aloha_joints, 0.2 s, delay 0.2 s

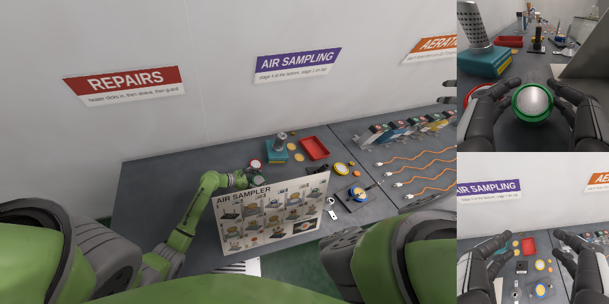R joints 67 27 85 35 115 -145 113, 449 -555 525, 81 11 -58, 14 -99 0, 67, tips 18 -41 147, 18 41 147, -18 41 146, -18 -42 146. L joints -22 -13 13 95 79 -70 41, 425 -144 56, 23 -90 -38, -97 -25 0, 40, tips 18 30 146, 18 -26 146, -18 -42 147, -18 41 147. Torso joints 703. Base. Camera 105 0 739, 57 2 -82, 3 -100 0
[-0.382, -0.222, 0.232, 1.662, 1.386, -1.221, 0.714, 0.32, 0.018, 0.030, 0.146, 0.018, -0.026, 0.146, -0.018, -0.042, 0.147, -0.018, 0.041, 0.147, 1.167, 0.479, 1.475, 0.608, 2.014, -2.527, 1.966, 0.53, 0.018, -0.041, 0.147, 0.018, 0.041, 0.147, -0.018, 0.041, 0.146, -0.018, -0.042, 0.146, 0.703, 0.000, 0.000, 0.000]

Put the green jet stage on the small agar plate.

[-0.361, -0.311, 0.389, 1.849, 1.359, -1.415, 1.008, 0.32, 0.018, 0.030, 0.146, 0.018, -0.026, 0.146, -0.018, -0.034, 0.147, -0.018, 0.034, 0.147, 1.167, 0.478, 1.475, 0.608, 2.014, -2.527, 1.966, 0.53, 0.018, -0.041, 0.147, 0.018, 0.041, 0.147, -0.018, 0.042, 0.146, -0.018, -0.042, 0.146, 0.703, 0.000, 0.000, 0.000]
